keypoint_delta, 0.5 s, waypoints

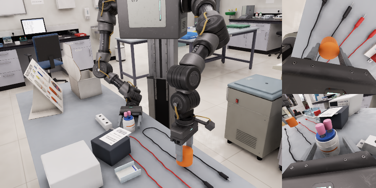R -94 552 930, -10 28 -96, -99 0 11, 86. L 125 512 653, 0 100 0, -65 0 -76, 58. Base. Camera 580, -2 38 92, 100 6 0

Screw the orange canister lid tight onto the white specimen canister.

R500500500461500504539500496 L423464583531500494469500506 B500500500
